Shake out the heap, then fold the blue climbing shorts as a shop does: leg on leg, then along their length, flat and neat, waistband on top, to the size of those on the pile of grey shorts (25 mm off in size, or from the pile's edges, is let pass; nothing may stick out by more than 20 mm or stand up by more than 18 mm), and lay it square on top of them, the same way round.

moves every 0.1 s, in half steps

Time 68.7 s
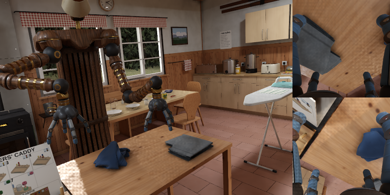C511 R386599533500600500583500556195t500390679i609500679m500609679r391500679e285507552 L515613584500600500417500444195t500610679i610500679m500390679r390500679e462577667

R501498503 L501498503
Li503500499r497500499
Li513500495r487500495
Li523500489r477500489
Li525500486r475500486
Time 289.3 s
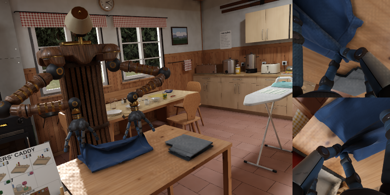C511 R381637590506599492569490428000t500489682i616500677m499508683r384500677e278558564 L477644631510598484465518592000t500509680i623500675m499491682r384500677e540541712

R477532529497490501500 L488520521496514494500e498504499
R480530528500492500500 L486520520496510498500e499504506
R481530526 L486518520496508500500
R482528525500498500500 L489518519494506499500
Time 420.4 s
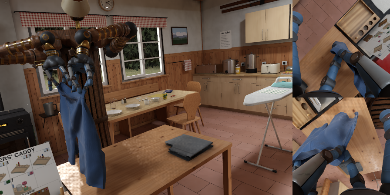C511 R372532562511599491561500579000t500494681i616500677m501512683r384500677e263482563 L422532500496589455422469446000t500503679i616500677m496488684r384500677e480455621

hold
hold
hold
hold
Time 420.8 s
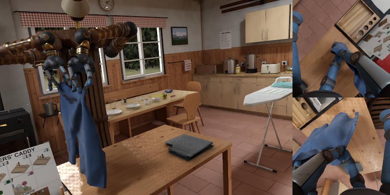C511 R372532562511599491561500579000t500494681i616500677m501512683r384500677e263482563 L422532500496589455422469446000t500503679i616500677m496488684r384500677e480455621

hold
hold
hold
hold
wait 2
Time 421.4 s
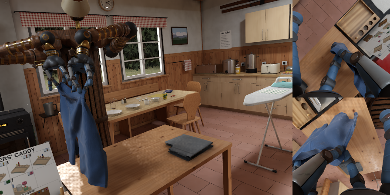C511 R372532562511599491561500579000t500494681i616500677m501512683r384500677e263482563 L422532500496589455422469446000t500503679i616500677m496488684r384500677e480455621

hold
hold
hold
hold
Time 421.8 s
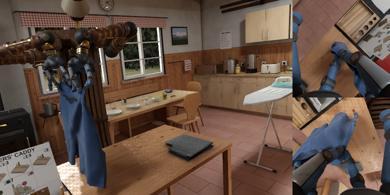C511 R372532562511599491561500579000t500494681i616500677m501512683r384500677e263482563 L422532500496589455422469446000t500503679i616500677m496488684r384500677e480455621

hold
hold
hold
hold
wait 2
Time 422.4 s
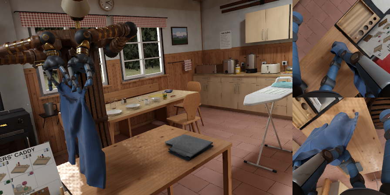C511 R372532562511599491561500579000t500494681i616500677m501512683r384500677e263482563 L422532500496589455422469446000t500503679i616500677m496488684r384500677e480455621

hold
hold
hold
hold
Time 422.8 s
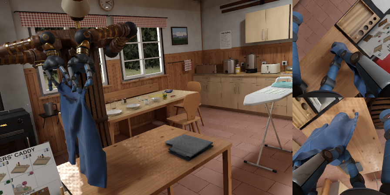C511 R372532562511599491561500579000t500494681i616500677m501512683r384500677e263482563 L422532500496589455422469446000t500503679i616500677m496488684r384500677e480455621

R498508508 L504508502501502498500
R499518511 L507518499501504498500
R501524512 L509526500503506499500
R502528514502502501500 L512528503503506499500
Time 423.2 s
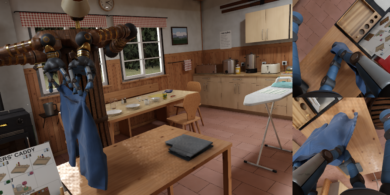C511 R372536563511599491561500579000t500494681i616500677m501512683r384500677e262484563 L423536499495590456420470448000t500503679i616500677m496488684r384500677e480459620

R504532515 L514530504501504498500
R506534516e498520499 L513532506501504498500
R508536517 L513536510501504498500
R509538518 L515538511501504498500e500522496
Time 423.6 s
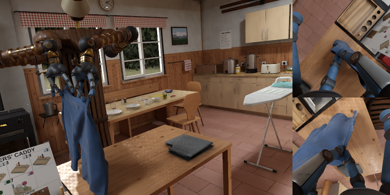C511 R373544566511599492562500578000t500494681i616500677m501512683r384500677e263489563 L426544500495590458418472450000t500503680i616500677m496488684r384500677e481463620

R515544520500502500500 L519542516503502499500e502522496
R522548524501502503500 L525546521504500500500
R532552531500504504500 L534554527506500501500
R543558536500504504500 L545558532506500501500
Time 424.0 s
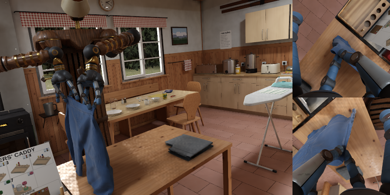C511 R378555570509599492564500577000t500494681i616500677m501512683r384500677e270495558 L431555504495592461418474450000t500503680i616500677m496488684r384500677e485468621

R549562541501504503500 L551562537505502503500e533530515
R552562545501504503500 L551562542505502503500e533530515
R552562545500502504500 L550562544506500501500e532534517
R550562544500502504500 L549562541506500501500
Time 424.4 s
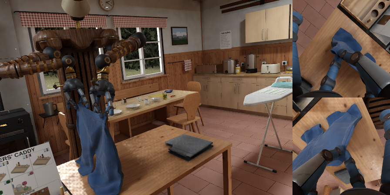C511 R389570579506600493565502576000t500494681i616500677m501512683r384500677e287504551 L442570512493593465417475449000t500503680i616500677m496488684r384500677e494474626

R548562543501504503500 L550560539506500501500
R547560542501504503500 L547562540
R548560543500502504500 L547560540504500502500e527536517
R550560544500502504500 L549560541505500503500e523536517
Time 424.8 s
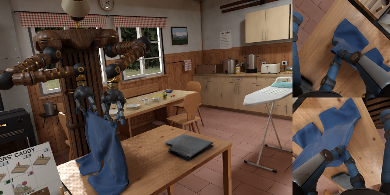C511 R399584587502600493567503574000t500494681i616500677m501512683r384500677e304515548 L453584520493595469418476449000t500503680i616500677m496488684r384500677e501481631

R551560542498504504500 L551560542506500501500e525538523
R551562542498504504500 L551560542506500501500e523540522
R552562545 L551560542e523542522
R552560545501502503500 L553560543504500502500e524544525
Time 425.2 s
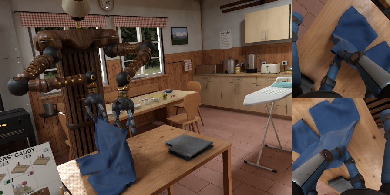C511 R411598596499600493569506572000t500494681i616500677m501512683r384500677e322525549 L464598529492596472418478448000t500503680i616500677m496488684r384500677e508488637

R551558542500504504500 L551558542505500503500e517540519
R553558543498504504500 L551558542505500503500
R552560545498502504500 L551558542
R551560542497502505500 L551558542502500501500
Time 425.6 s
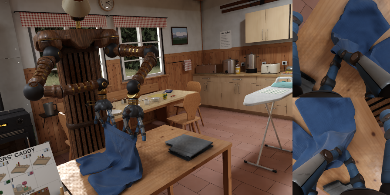C511 R422612605495600492570509571000t500494681i616500677m501512683r384500677e340535553 L475612538490596476418478447000t500503680i616500677m496488684r384500677e513496643

R553558543497502505500 L551558542503502504500e516544527
R555558544498502504500 L551560542
R553558543498502504500 L551558542501500503500
R551558542496502505500 L550558544
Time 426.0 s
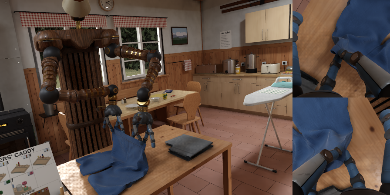C511 R434625614490599490570514570000t500494681i616500677m501512683r384500677e357543561 L487626547487597477418477448000t500503680i616500677m496488684r384500677e518505651

R551556542496502505500 L549554541501500503500e508544526
R549552541498502504500 L548550538503500504500e504540524
R548546538498502504500 L546546537e503540526
R545542537497502505500 L542542538501500503500e503540526
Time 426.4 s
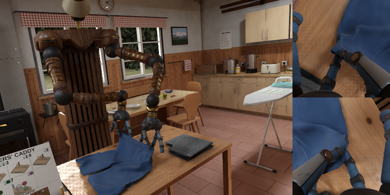C511 R445638623485598488571520568000t500494681i616500677m501512683r384500677e372549572 L498638555485597479418476447000t500503680i616500677m496488684r384500677e520513658

R543538536496502505500 L543538536500498504500e504540529
R543534536493504506500 L541534535498498508500e503546530
R541532535492504507500 L540530532498498510500e501548531
R540530532492504507500 L540530532498498510500e497546530
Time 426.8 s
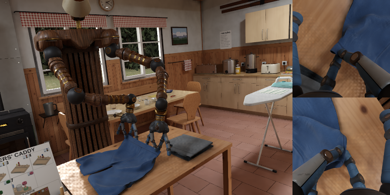C511 R454646631478596483571527565000t500494681i616500677m501512683r384500677e387552584 L508646563479595478421470447000t500503680i616500677m496488684r384500677e522521667

R540528532493504506500 L536530532498496510500
R538524531493504506500 L536526531498496510500
R536522531493504506500 L535522530498498510500
R536520531493504506500 L535520530498498510500
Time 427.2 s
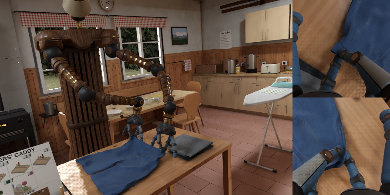C511 R463652637472593478571536561000t500494681i616500677m501512683r384500677e400552598 L516652569472593476424463446000t500503680i616500677m496488684r384500677e522530674

R535518530492502507500e558488569 L534518527499496511500
R532514526494502508500e553486570 L530514525498496508500
R519506516e530492543 L515508516498498504500
L502500505499500502500
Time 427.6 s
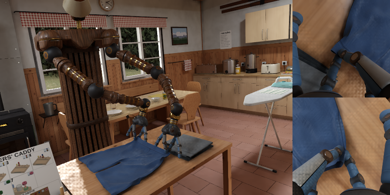C511 R469656642466590474569543558000t500494681i616500677m501512683r384500677e410550612 L523656574467591474428457445000t500503680i616500677m496488684r384500677e521536678

hold
L496496498
hold
hold
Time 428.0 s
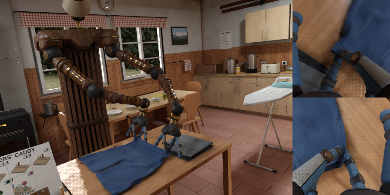C511 R469656642466591475569542558000t500494681i616500677m501512683r384500677e410550611 L522656574466590474428457445000t500503679i616500677m496488684r384500677e521536678

hold
R499502502
R501508503
R500512504
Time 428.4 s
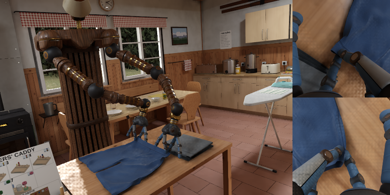C511 R470657642466591475569542558000t500494681i616500677m501512683r384500677e411551612 L522656574466590474428457445000t500503679i616500677m496488684r384500677e521536678

R500510504
R500510504
R500510504
R499506502
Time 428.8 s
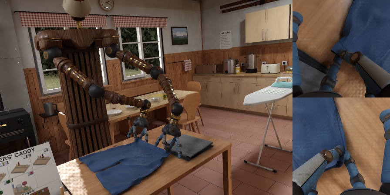C511 R470660643466591475569542558000t500494681i616500677m501512683r384500677e411551615 L522656574466590474428457445000t500503679i616500677m496488684r384500677e521536678

hold
hold
hold
R496500503t500533476i502500499m499450459r498500499
Rt500511491i513500493m499472478r487500493
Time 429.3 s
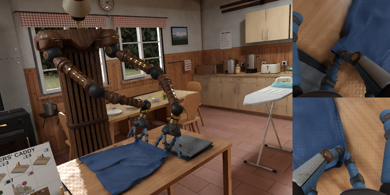C511 R470660643466591475569542558000t500494681i616500677m501512683r383500677e411551615 L522656574466590474428457445000t500503679i616500677m496488684r384500677e521536678

R497498501t500488498i524500485m499507496r483500491
Rt500478499i522500486m499517496r478500486
Rt500475500i516500489m499520497r481500487
Rt500481499i510500493r486500489
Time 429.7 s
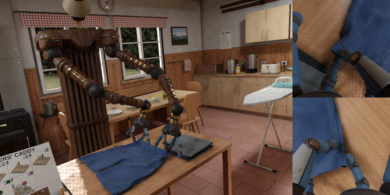C511 R470660643466591475569542558034t500472680i640500662m500526678r359500662e411551615 L522656574466590474428457445000t500503679i616500677m496488684r385500677e521536678

Rt500494499i507500494m500507501
hold
Rt500502500i502500498r496500496
Rr495500496
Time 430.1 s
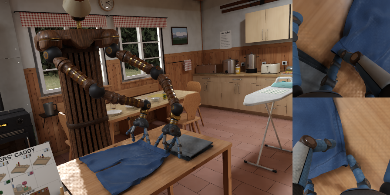C511 R470660643466591475569542558041t500470679i646500657m500531679r358500661e411551615 L522656574466590474428457445000t500503679i616500677m496488684r385500677e521536678

Rt500501500
hold
Rr499500499
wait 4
R495498497
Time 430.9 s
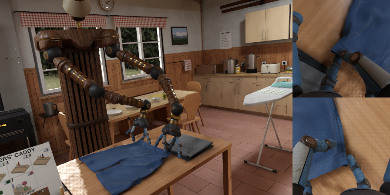C511 R471660643466591475569542558040t500470679i646500657m500530679r354500657e411551615 L522656574466590474428457445000t500503679i616500677m496488684r385500677e521536678

hold
hold
hold
R496494509
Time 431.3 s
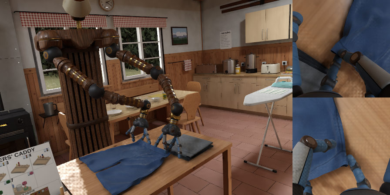C511 R470660643466591475569542558040t500470679i646500657m500530679r354500657e411552615 L522656574466590474428457445000t500503679i616500677m496488684r385500677e521536678

R497490516
R496486518
R495484515
R495480511
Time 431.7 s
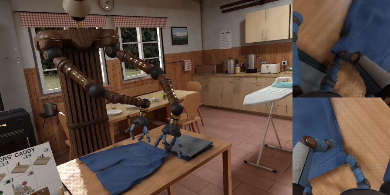C511 R470657646467591475569542558040t500470679i646500657m500530679r354500657e411551615 L522656574466590474428457445000t500503679i616500677m496488684r385500677e521536678

R496478505
R496472500502502496500
R495464497502504492500e490490464
R493456497504506491500e486488456
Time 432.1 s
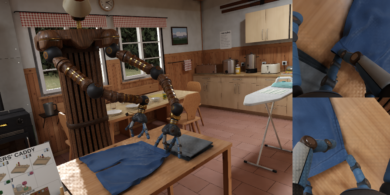C511 R469650647470592476572538558040t500470679i646500657m500530679r354500657e409550609 L522656574466590474428457445000t500503679i616500677m496488684r385500677e521536678

R494452495504506491500
R493454492504504491500
R491458491504504491500
R488464488503510493500
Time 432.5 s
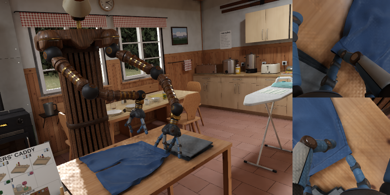C511 R468641645476595481577530556040t500470679i646500657m500530679r354500657e404549599 L522656574466590474428457445000t500503679i616500677m496488684r385500677e521536678

R486470482501516494500
R482472472501520494500
R480472464501520494500
R475474455501518494500e461498455
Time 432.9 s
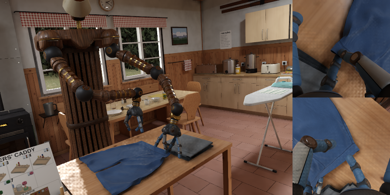C511 R465635638479597485586526544040t500470679i646500657m500530679r354500657e396550591 L522656574466590474428457445000t500503679i616500677m496488684r385500677e521536678

R472476447501518494500e456496453
R471476440501518494500
R468476436501518494500
R466478431501520494500
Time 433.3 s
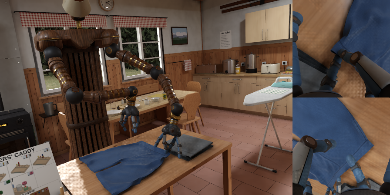C511 R459630625483598488593520532040t500470679i646500657m500530679r354500657e384550580 L522656574466590474428457445000t500503679i616500677m496488684r385500677e521536678

R466478426501520494500
R465478424501518494500e436494457
R463480423501518494500e437490459
R464480421501518494500
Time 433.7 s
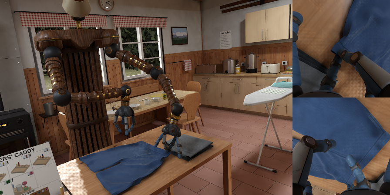C511 R452626607487599492597514518040t500470679i646500657m500530679r354500657e368550571 L522656574466590474428457445000t500503679i616500677m496488684r385500677e521536678

R467480420501518494500
R469480421501518494500
R470480424499520493500
R473480427499520493500e450490479
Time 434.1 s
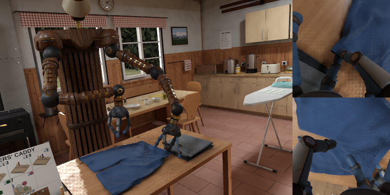C511 R446621590492599494600509503040t500470679i646500657m500530679r354500657e353549565 L522656574466590474428457445000t500503679i616500677m496488684r385500677e521536678

R474482428500518496500
R479480428500520496500
R481480429502524496500
R481480427501524498500
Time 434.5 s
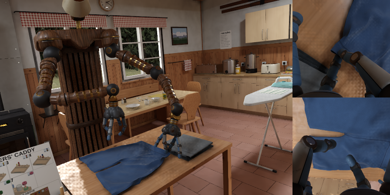C511 R441617574494600496599506487040t500470679i646500657m500530679r354500657e343548562 L522656574466590474428457445000t500503679i616500677m496488684r385500677e521536678

R482480425499524497500
R485480424499524497500e479484488
R486480422500524496500e484482486
R487480421502522496500
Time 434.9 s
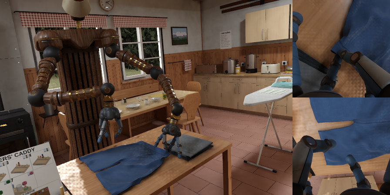C511 R439613556496600498595503469040t500470679i646500657m500530679r354500657e338545559 L522656574466590474428457445000t500503679i616500677m496488684r385500677e521536678

R489482422501522498500
R490482422499524497500
R491482425500524496500
R493484426500524496500
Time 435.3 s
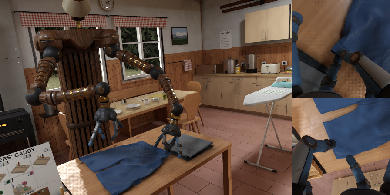C511 R437610539498600500588502452040t500470679i646500657m500530679r354500657e335543557 L522656574466590474428457445000t500503679i616500677m496488684r385500677e521536678

R494486429499524497500e510480489
R497486432499524497500e514480489
R500486436499522497500e518482491
R502490439499520497500e522482491
